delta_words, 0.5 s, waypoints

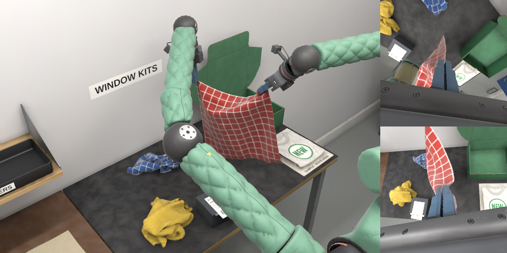R 241 772 1265, -52 76 40, 62 0 79, 2. L 6 819 1420, 15 99 -7, 45 0 90, 1. Base. Camera 1223, -1 59 81, 100 2 0

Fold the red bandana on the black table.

R left 10 down 30 near 35 tipaway 4 ccw 1 tipleft 6 close 2 L left 20 up 8 near 12 tipaway 7 cw 7 tipleft 13 close 1 B500500500
